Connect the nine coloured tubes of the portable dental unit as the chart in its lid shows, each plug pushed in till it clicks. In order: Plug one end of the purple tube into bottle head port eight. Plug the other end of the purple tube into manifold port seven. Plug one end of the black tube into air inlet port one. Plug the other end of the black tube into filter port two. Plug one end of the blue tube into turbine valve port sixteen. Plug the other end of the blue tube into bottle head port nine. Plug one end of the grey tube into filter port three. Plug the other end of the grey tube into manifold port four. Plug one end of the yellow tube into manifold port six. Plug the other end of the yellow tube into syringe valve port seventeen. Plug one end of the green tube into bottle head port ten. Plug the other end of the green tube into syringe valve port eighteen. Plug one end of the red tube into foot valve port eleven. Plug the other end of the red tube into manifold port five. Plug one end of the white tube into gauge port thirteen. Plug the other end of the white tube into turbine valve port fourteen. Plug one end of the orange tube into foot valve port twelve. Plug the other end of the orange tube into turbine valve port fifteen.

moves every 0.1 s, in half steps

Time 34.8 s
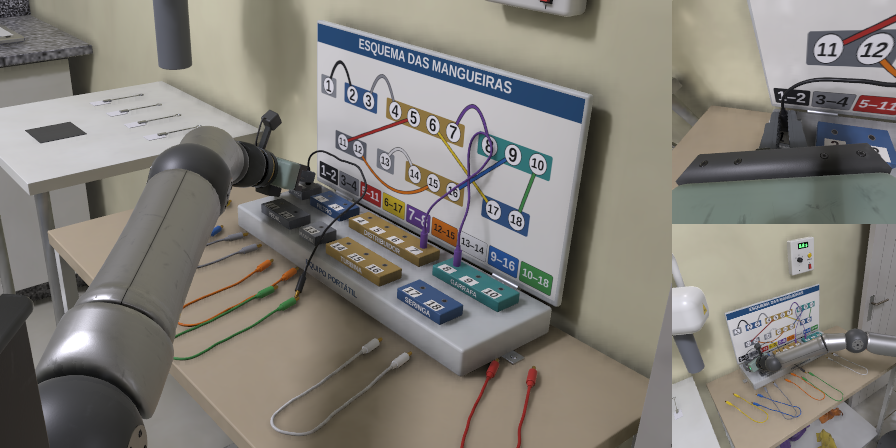C526 R491639594556540573579500439010e459589465

hold
hold
R500514500e511508501
R500504500
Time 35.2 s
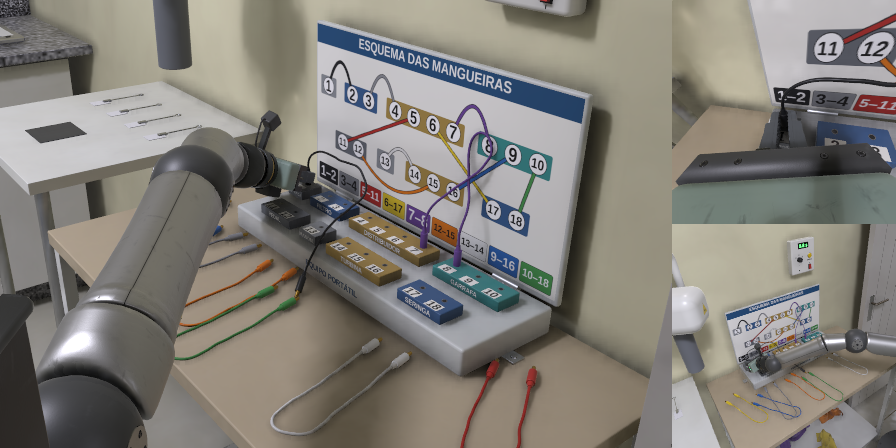C526 R490639594556540572579500439010e460590465

R500502500
hold
hold
R500502500500500500514
hold
